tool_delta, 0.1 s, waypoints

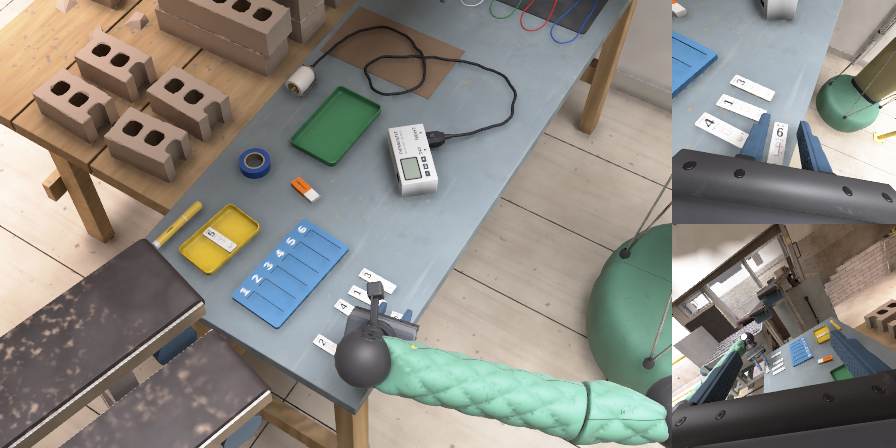R 111 1108 1237, -63 7 -77, -72 30 62, 110. L 57 1384 734, 27 65 71, 94 0 -35, 35. Camera 1424, -3 83 55, 100 3 0

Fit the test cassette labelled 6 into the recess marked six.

R500500500500500500500 L500503508500500500492
